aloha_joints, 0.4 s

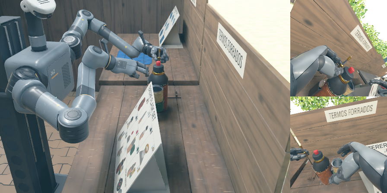R joints 66 47 -60 144 27 -84 131, 444 93 257, 22 71 -67, 97 -21 10, 84, tips 17 -3 123, 28 97 125, 6 97 124, -13 40 66. L joints 84 118 -112 120 35 36 133, 521 299 248, 13 -97 -18, -99 -13 0, 8, tips 17 -35 124, 25 -59 125, 6 -60 124, -14 -43 56. Torso joints 511. Base. Camera 696 -1082 750, -16 88 -46, 98 17 -1
[1.473, 2.056, -1.960, 2.102, 0.606, 0.625, 2.316, 0.08, 0.017, -0.035, 0.124, 0.025, -0.059, 0.125, 0.006, -0.060, 0.124, -0.014, -0.043, 0.056, 1.160, 0.819, -1.044, 2.507, 0.468, -1.468, 2.292, 0.87, 0.017, -0.003, 0.123, 0.028, 0.097, 0.125, 0.006, 0.097, 0.124, -0.013, 0.040, 0.066, 0.511, 0.000, 0.000, 0.000]

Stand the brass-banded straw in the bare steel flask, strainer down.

[1.473, 2.049, -1.966, 2.121, 0.634, 0.612, 2.294, 0.00, 0.019, -0.043, 0.122, 0.025, -0.053, 0.123, 0.006, -0.057, 0.123, -0.013, -0.043, 0.056, 1.160, 0.818, -1.044, 2.508, 0.468, -1.468, 2.293, 0.87, 0.017, -0.003, 0.123, 0.028, 0.096, 0.125, 0.006, 0.097, 0.124, -0.013, 0.040, 0.066, 0.511, 0.000, 0.000, 0.000]
